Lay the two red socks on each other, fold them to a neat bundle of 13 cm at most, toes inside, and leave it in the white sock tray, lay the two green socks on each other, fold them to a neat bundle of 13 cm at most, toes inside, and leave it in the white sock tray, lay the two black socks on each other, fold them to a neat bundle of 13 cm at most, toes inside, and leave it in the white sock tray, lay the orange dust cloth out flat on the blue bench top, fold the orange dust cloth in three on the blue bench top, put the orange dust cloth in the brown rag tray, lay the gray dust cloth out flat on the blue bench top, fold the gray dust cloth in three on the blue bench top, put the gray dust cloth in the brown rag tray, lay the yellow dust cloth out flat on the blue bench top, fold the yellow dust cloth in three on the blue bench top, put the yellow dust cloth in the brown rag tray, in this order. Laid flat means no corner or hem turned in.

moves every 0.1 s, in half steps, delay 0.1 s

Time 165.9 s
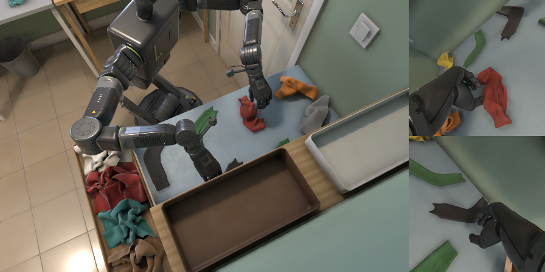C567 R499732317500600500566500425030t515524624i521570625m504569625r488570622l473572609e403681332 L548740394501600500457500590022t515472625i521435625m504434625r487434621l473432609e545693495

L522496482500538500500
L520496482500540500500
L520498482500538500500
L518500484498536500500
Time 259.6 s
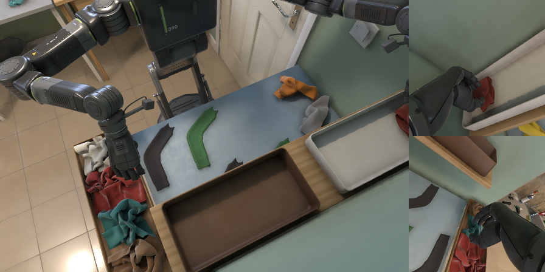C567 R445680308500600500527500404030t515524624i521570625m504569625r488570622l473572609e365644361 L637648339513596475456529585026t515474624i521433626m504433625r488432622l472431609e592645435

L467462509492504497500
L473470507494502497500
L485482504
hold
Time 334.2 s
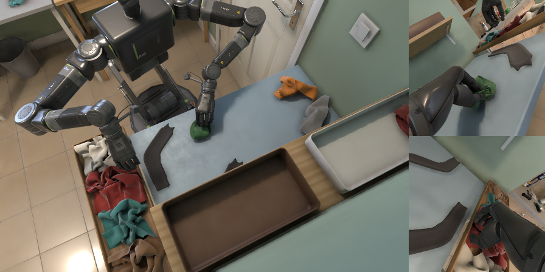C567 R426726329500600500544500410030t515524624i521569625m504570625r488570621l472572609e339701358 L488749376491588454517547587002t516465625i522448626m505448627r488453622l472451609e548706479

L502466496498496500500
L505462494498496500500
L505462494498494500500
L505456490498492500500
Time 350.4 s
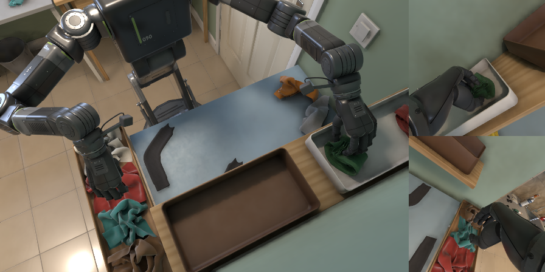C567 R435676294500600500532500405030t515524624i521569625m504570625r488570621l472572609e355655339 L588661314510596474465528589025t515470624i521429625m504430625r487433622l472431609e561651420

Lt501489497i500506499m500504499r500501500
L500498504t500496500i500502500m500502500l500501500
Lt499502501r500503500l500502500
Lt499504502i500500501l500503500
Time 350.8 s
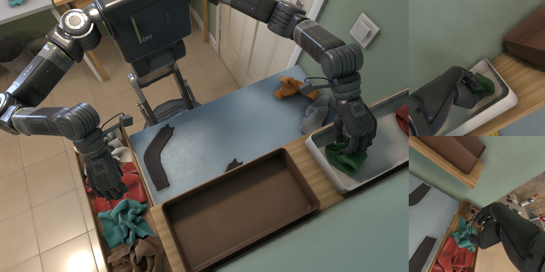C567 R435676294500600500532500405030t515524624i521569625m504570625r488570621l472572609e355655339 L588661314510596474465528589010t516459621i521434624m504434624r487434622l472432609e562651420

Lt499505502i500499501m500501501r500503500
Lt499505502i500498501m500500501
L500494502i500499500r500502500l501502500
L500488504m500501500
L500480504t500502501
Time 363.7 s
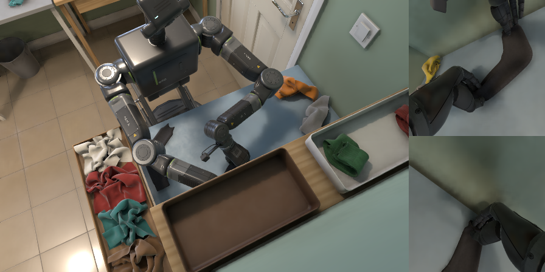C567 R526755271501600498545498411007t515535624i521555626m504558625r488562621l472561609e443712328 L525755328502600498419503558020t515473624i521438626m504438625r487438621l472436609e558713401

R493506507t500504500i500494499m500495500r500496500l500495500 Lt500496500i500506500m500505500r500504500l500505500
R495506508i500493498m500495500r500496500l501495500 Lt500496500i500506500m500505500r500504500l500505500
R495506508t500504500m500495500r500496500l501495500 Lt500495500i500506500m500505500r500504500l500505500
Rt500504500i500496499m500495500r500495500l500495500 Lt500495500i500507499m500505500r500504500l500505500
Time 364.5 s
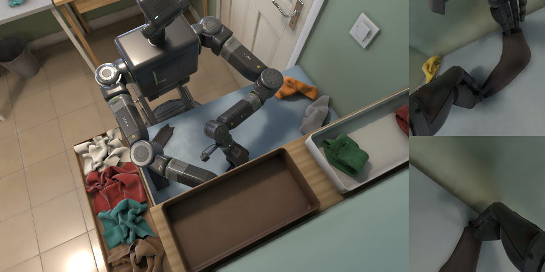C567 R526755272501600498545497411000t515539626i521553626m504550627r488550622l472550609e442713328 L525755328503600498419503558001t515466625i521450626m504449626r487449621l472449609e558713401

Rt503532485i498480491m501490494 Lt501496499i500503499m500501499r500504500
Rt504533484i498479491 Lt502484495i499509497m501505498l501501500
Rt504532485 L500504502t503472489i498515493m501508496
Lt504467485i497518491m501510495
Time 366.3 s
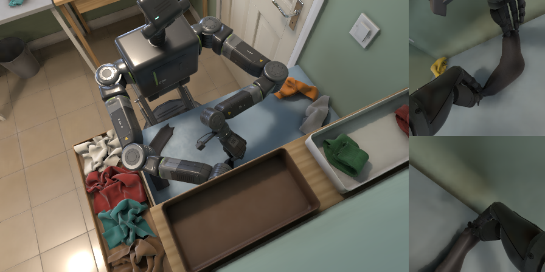C567 R522744280501600498545497411000t515540625i522551626m505549626r488547622l472549609e434711324 L521744336504600496420506560000t515463624i522450626m504451626r487453621l473451609e561701402

R503464565 L501464564498506496500e522422537
R510460561 L510462561e522426543
R516456556 L516458556498504498500e521432549
R521454550e524466505 L519454550498506496500e519438552
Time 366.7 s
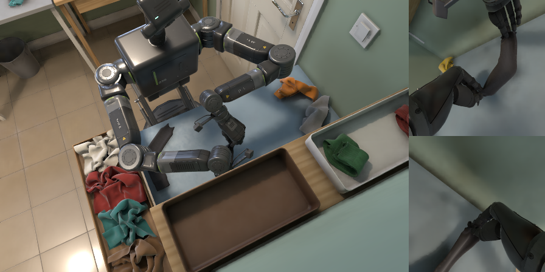C567 R522738293501600498544497410000t515540625i522551626m505549626r488547622l472549609e433709323 L522738349507600494422509562000t515463624i522450626m504451626r487453621l473451609e565687409

R522456541e525462507 L522454541498506496500e517452550
R521456532 L521456532498504496500e515468544
R518464522 L516464522498504498500e514484536
R512470515 L512472515498504498500e511492527
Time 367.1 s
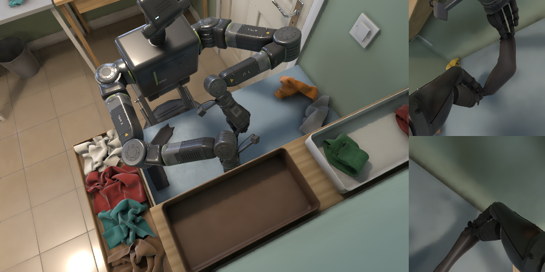C567 R527729301501600498545498410000t515540625i522551626m505549626r488547622l472549609e438703325 L526729357509599492425512565000t515463624i522450626m504451626r487453621l473451609e569677419

R505482509 L507484507e504494515
R500492502
R498498500
L498498502
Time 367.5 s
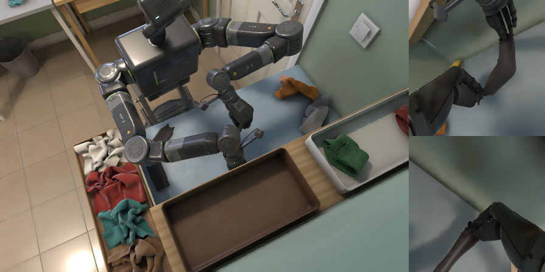C567 R529725303501600498545498410000t515540625i522551626m505549626r488547622l472549609e441700326 L528726359510599491426514566000t515463624i522450626m504451626r487453621l473451609e570675423

hold
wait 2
R496498500 L496496500
L494496499
R496498500
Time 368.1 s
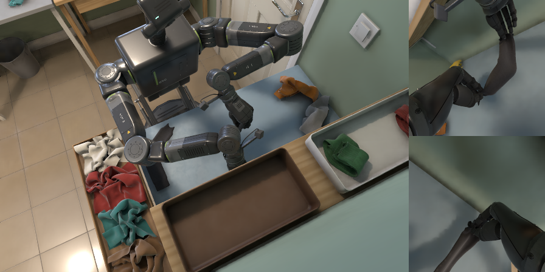C567 R529726303501600498545498411000t515540625i522551626m505549626r488547622l472549609e441701326 L528725359510599491426514566000t515463624i522450626m504451626r487453621l473451609e570675423

hold
hold
hold
B498498500
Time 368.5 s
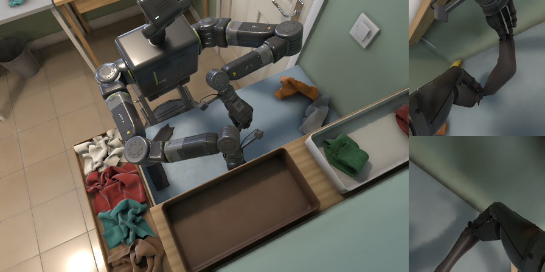C567 R528726303501600498545498411000t515540625i522551626m505549626r488547622l472549609e440701326 L528725359510599491426514566000t515463624i522450626m504451626r487453621l473451609e570675423

B492492498
B484484496
B476477494
B468470493
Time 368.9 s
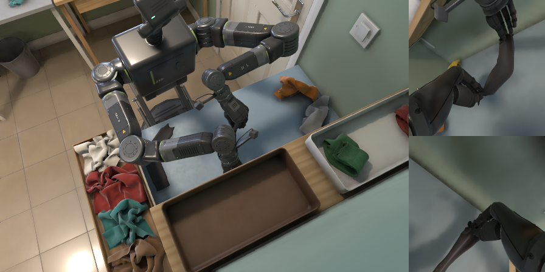C567 R522726304500600498544498410000t515540625i522551626m505549626r488547622l472549609e435701327 L521726360510599491426513566000t515463624i522450626m504451626r487453621l473451609e565675423

B461463491
B458459490
B455457490
B453456490
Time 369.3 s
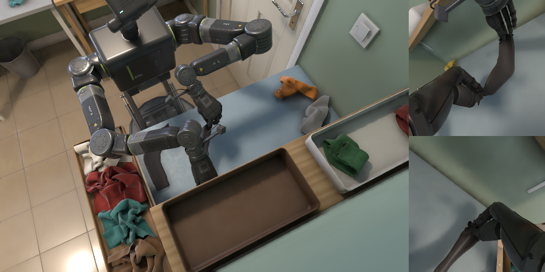C567 R494725308501600498541498409000t515540625i522551626m505549626r488547622l472549609e410701333 L495725364510599490428514568000t515463624i522450626m504451626r487453621l473451609e543674425

B453456489
B455457489
B460461491
B464465492
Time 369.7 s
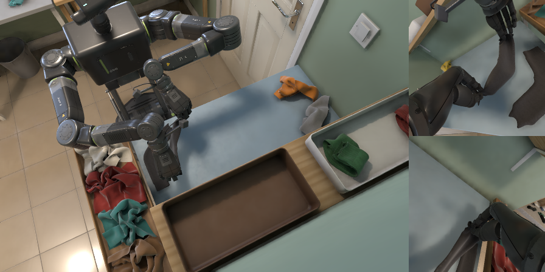C567 R460725315501600498538498408000t515540625i522551626m505550626r488547622l472549609e374701344 L463725371510599490431514571000t515463624i522450626m504451626r487453621l473451609e510675431

B470471493
B478479495
B486487497
hold
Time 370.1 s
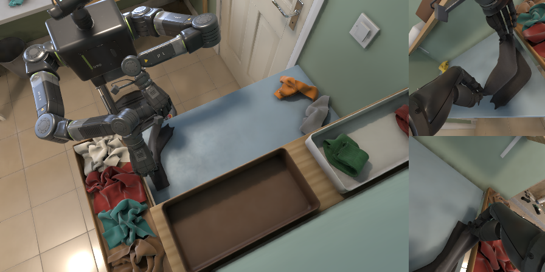C567 R444725318501600498537498407000t515540625i522551626m505550626r488547622l472549609e361701348 L448725374510599490432514572000t515463624i522450626m504451626r487453621l473451609e498675434

hold
hold
hold
hold
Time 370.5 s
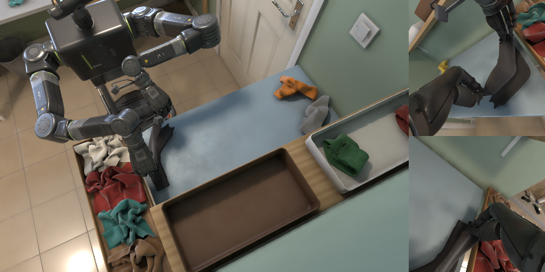C567 R445726318500600498537498407000t515540625i522551626m505550626r488547622l472549609e359701349 L449726374509599490432513572000t515463624i522450626m504451626r487453621l473451609e496675434

hold
hold
hold
hold
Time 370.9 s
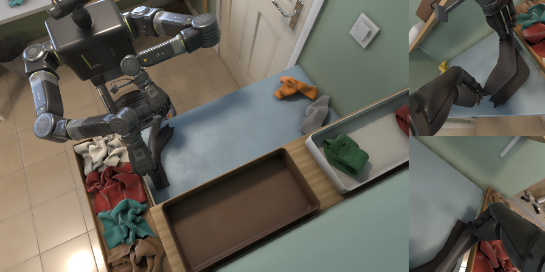C567 R444725319501600498537498407000t515540625i522551626m505550626r488547622l472549609e359701349 L448725374509599490432514572000t515463624i522450626m504451626r487453621l473451609e496675434

hold
L498498502
hold
R498498500 L496496500
R500506498497498506500 L488494497
R502516496495496512500 L479490492498502498500
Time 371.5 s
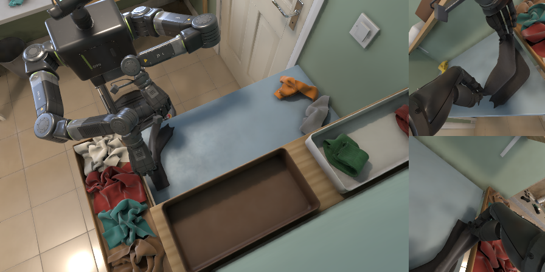C567 R444726318500600498537498407000t515540625i522551626m505550626r488547622l472549609e359700349 L448725374509599490432514572000t515463624i522450626m504451626r487453621l473451609e496675434

R505526494492492519500 L467488486
R505534492490492521500 L462488484498502498500
R505536492490492521500 L462490484498502500500e471476473
R503534492490494519500 L465494486e466466478
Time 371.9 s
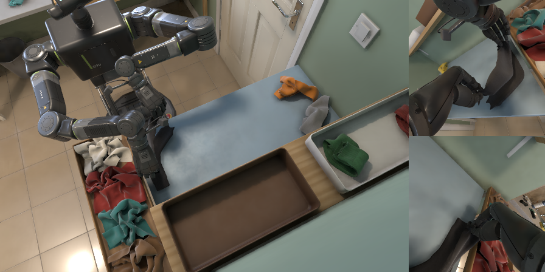C567 R445732317488599492541498409000t515540625i522551626m505550626r488547622l472549609e364701351 L442723371510599489433515573000t515463624i522450626m504451626r487453621l473451609e491672428

R503532492492496517500 L469498487e472472481
R503530494492496515500 L471504489
R500528496493498513500 L477508491
R500526496493498509500 L483510492
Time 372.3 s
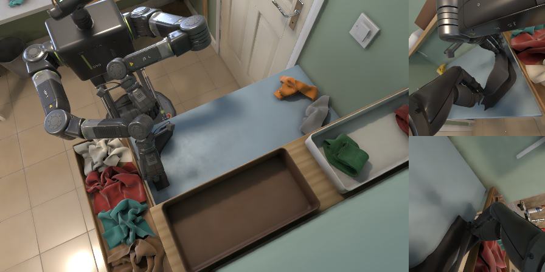C567 R446738315477596487544498410000t515540625i522551626m505549626r488547622l472549609e368702353 L437724368510599488433515573000t515463624i522450626m504451626r487453621l473451609e486669423

R500524498 L488512495
R498524500500500502500 L492514499
R498520502 L494514501500498500500
R498516502 L496514502502498500500
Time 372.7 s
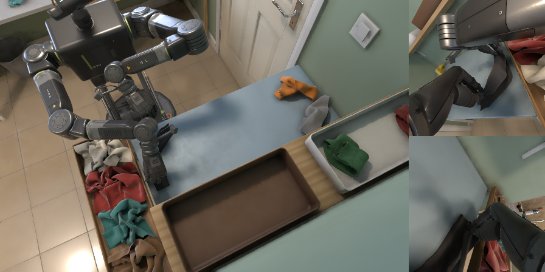C567 R446743314473595484545498411000t515540625i522551626m505549626r488547622l472549609e369703353 L435726367510599488433515573000t515463624i522450626m504451626r487453621l473451609e485670422

R498510502 L498512500
R498506502 L500510500
L498504502500498502500
hold
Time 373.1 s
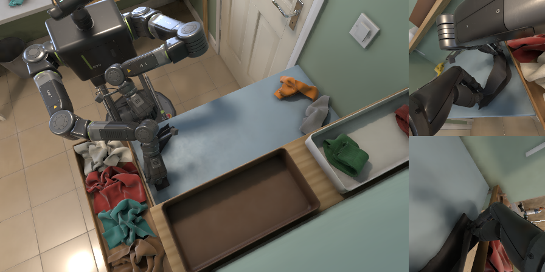C567 R446746314473595485545498411000t515540625i522551626m505549626r488547622l472549609e369705353 L435730367510599490432514572000t515463624i522450626m504451626r487453621l473451609e484672420

L498496502500500500500
hold
hold
L490498501
R496500502 L482500502
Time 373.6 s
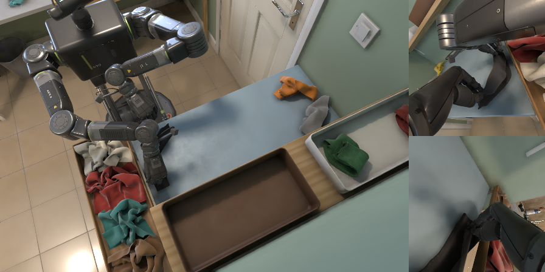C567 R446746314473595485545498411000t515540625i522551626m505549626r488547622l472549609e368705353 L435729367509599490432514572000t515463624i522450626m504451626r487453621l473451609e484672420

R494502501 L479502504
R494504499 L485506504500498500500
R496508500 L497514506502494502500
R498512500 L509522507502492502500
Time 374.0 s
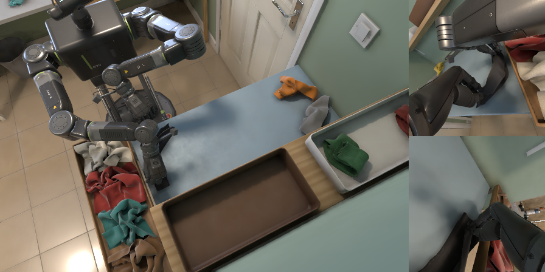C567 R445747314473595485545498411000t515540625i522551626m505549626r488547622l472549609e368705353 L432730367510599490432514572000t515463624i522450626m504451626r487453621l473451609e482672418

R500514500 L517522508502492502500
R500510500 L519520508502492502500
R500506502 L519518506502492500500
R498502502 L521516506502492500500
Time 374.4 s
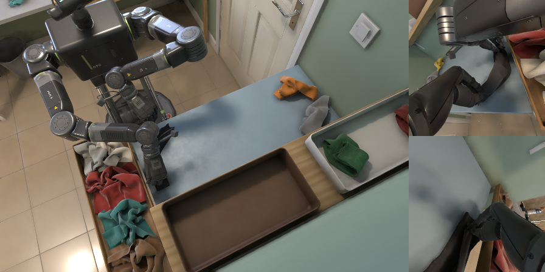C567 R445750314473595485545498411000t515540625i522551626m505549626r488547622l472549609e368707353 L435735369508599492427512567000t515463624i522450626m504451626r487453621l473451609e485675419

R500502500 L522514504502492500500e513508509
R500502500 L522514504502492502500e511502511
R500502502 L522516504500494502500e511506511
R500504502 L520518504500494502500e513514509
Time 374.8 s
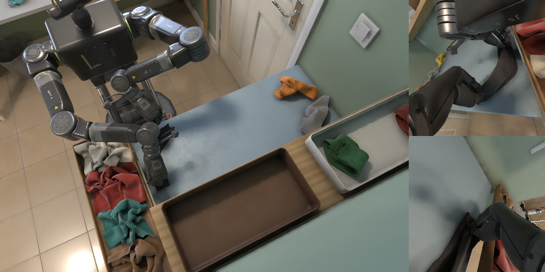C567 R446750314473595485545498411000t515540625i522551626m505549626r488547622l472549609e368707354 L439738369508599493424511564000t515463624i522450626m504451626r487453621l473451609e486676420

L520518504502494500500
L520520504502494502500
R500500502 L518518504502494502500
R500500502 L516520502502494502500
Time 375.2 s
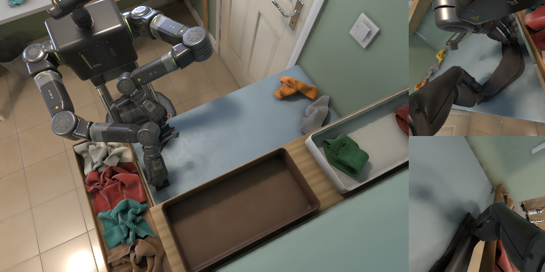C567 R446751314473595485545498411000t515540625i522551626m505549626r488547622l472549609e369707354 L444743370507600494421509560000t515463624i522450626m504451626r487453621l473451609e490680423

R500502502 L516520502502494502500
L514522501502496502500
L512522503502496502500
R498500502 L510522503502496502500
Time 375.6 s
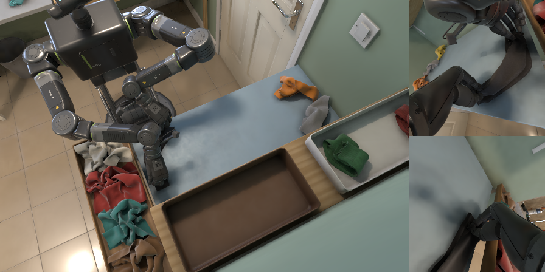C567 R446752314473595485545498411000t515540625i522551626m505549626r488547622l472549609e369707354 L447747370505600496419507558000t515463624i522450626m504451626r487453621l473451609e491682423

L510522501502496502500
R500500502 L508520501502496502500
L504516502502498502500
R498500502 L502512502
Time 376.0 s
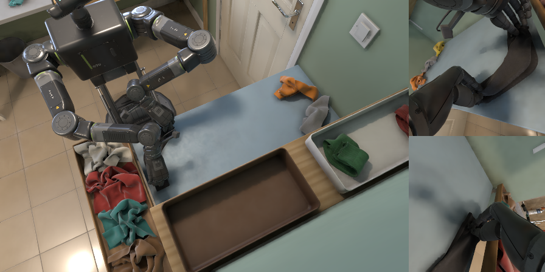C567 R447752314473595485545498411000t515540625i522551626m505549626r488547622l472549609e369708354 L450752371504600498417504556000t515463624i522450626m504451626r487453621l473451609e493686424

hold
hold
hold
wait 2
R500496498t503528487i497484493m499493496r500503500l499502500 L498500500t503473488i497516493m500506496r500498501l499498500
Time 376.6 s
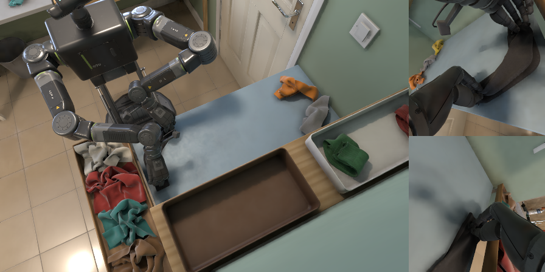C567 R446753314473595485545498411000t515540625i522551626m505549626r488547622l472549609e369708354 L450753371503600498417504556000t515463624i522450626m504451626r487453621l473451609e493686425

R500496496t501510495i499500500m499505499r500507500l499508501 Lt501490496i499498500m499494499r500492500l498489501
R502496496t500489499i499513501m499515500r499517501l499520501 Lt500510500i500483501m500482501r499480502l498477501
R502498496t500481500i499518500m501520500r500519501l500521500 Lt501517500i500480500m500478501r500479500l501476500
Rt500478501i499519498r500514500l501514499 L498498502t500522501i499481499m501484500r501486500l502484499
